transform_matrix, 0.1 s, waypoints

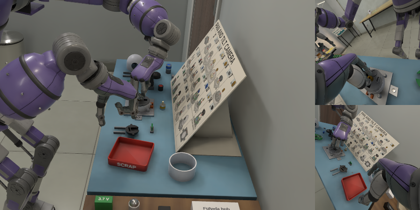R 537 -246 153, 0 0 -100, 82 57 -1, 46, tips 15 5 124, 15 88 125, 7 44 74, -10 40 66. L 535 31 56, 1 -1 -100, 51 86 0, 3, tips 12 -39 123, 24 -59 126, 5 -54 124, -10 -44 55. Base. Camera 721 -887 633, -11 83 -55, 98 17 6
right matrix: -0.570 0.822 -0.005 0.537 0.822 0.570 -0.004 -0.246 -0.001 -0.006 -1.000 0.153; gripper: 0.046; thumb: 0.015 0.005 0.124; index: 0.015 0.088 0.125; middle: 0.007 0.044 0.074; ring: -0.010 0.040 0.066
left matrix: -0.862 0.506 0.010 0.535 0.506 0.863 -0.009 0.031 -0.013 -0.003 -1.000 0.056; gripper: 0.003; thumb: 0.012 -0.039 0.123; index: 0.024 -0.059 0.126; middle: 0.005 -0.054 0.124; ring: -0.010 -0.044 0.055
base: 0.000 0.000 0.000

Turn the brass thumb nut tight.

right matrix: -0.570 0.822 -0.004 0.536 0.822 0.570 -0.004 -0.245 -0.001 -0.006 -1.000 0.153; gripper: 0.047; index: 0.015 0.089 0.125
left matrix: -0.863 0.504 0.011 0.534 0.504 0.863 -0.008 0.032 -0.013 -0.001 -1.000 0.075; gripper: 0.005; thumb: 0.012 -0.038 0.123; index: 0.024 -0.060 0.126; middle: 0.005 -0.056 0.124
base: 0.000 0.000 -0.001
